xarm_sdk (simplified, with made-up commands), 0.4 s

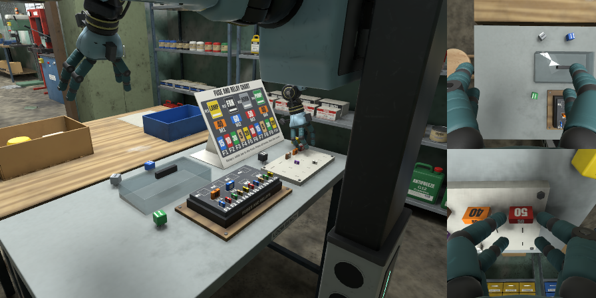R 276 -457 46, -38 0 -92, 0 -100 0, 35, tips 19 -26 131, 19 26 131, -19 26 131, -19 -25 131. L 436 293 368, 45 0 -89, 0 -100 0, 112, tips 19 66 131, 19 -66 131, -19 -66 131, -19 66 131. Base. Camera -220 600 491, 62 -69 -38, -74 -67 0
right.set_servo_cartesian([276.3, -456.8, 45.7, 180.0, 22.4, -0.2])
right.set_gripper_position(267)
right.move_thumb(18.7, -25.5, 131.0)
right.move_index(18.6, 25.8, 130.8)
right.move_middle(-18.6, 25.5, 131.0)
right.move_ring(-18.6, -25.3, 131.0)
left.set_servo_cartesian([436.4, 293.4, 367.8, 180.0, -26.9, 0.0])
left.set_gripper_position(850)
left.move_thumb(18.6, 66.1, 131.0)
left.move_index(18.6, -66.1, 131.1)
left.move_middle(-18.6, -66.1, 131.0)
left.move_ring(-18.6, 66.1, 131.0)
base.move(0.0, 0.0, 0.0)

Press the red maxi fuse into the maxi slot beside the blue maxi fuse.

right.set_servo_cartesian([276.5, -456.6, 45.0, 180.0, 22.2, -0.2])
right.set_gripper_position(97)
right.move_thumb(18.7, -15.5, 128.0)
right.move_index(18.6, 11.8, 126.8)
right.move_middle(-18.6, 10.5, 126.9)
right.move_ring(-18.6, -10.3, 127.0)
left.set_servo_cartesian([435.9, 293.5, 367.9, 179.9, -26.9, 0.0])
base.move(-0.1, -0.2, 0.0)
